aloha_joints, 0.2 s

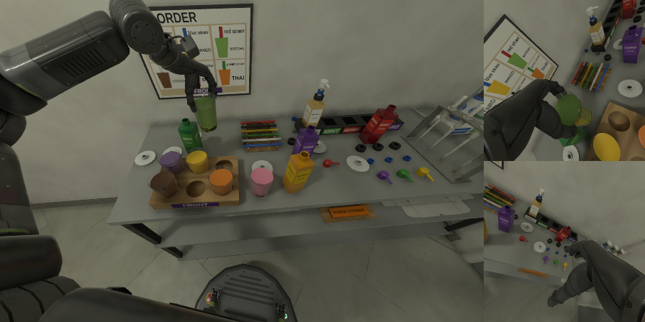R joints 22 107 15 107 104 -80 21, 383 -431 365, 0 0 -100, 100 0 0, 96, tips 15 -12 123, 21 106 124, 4 106 125, -13 107 122, -28 104 102. L joints 114 52 -89 99 87 -71 28, 540 213 276, 0 0 -100, -93 36 0, 69, tips 15 -5 124, 24 -89 125, 6 -90 126, -10 -43 56, -22 -42 51. Torso joints 247. Base. Head 10 45. Camera 112 13 531, 63 12 -76, 17 -98 -2
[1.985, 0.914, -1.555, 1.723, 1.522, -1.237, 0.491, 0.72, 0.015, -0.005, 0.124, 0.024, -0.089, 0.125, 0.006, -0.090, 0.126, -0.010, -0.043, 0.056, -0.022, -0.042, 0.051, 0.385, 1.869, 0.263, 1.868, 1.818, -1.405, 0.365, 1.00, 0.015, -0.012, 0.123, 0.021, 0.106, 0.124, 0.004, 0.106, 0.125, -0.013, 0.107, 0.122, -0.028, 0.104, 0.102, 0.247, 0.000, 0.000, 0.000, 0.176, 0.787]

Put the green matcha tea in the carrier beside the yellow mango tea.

[1.926, 0.931, -1.562, 1.879, 1.464, -1.180, 0.564, 0.57, 0.015, -0.021, 0.124, 0.024, -0.081, 0.126, 0.006, -0.082, 0.125, -0.010, -0.042, 0.056, -0.021, -0.041, 0.051, 0.386, 1.868, 0.263, 1.868, 1.818, -1.405, 0.365, 1.00, 0.015, -0.012, 0.123, 0.021, 0.106, 0.124, 0.004, 0.106, 0.125, -0.013, 0.107, 0.122, -0.028, 0.104, 0.102, 0.247, 0.000, 0.000, 0.000, 0.175, 0.786]
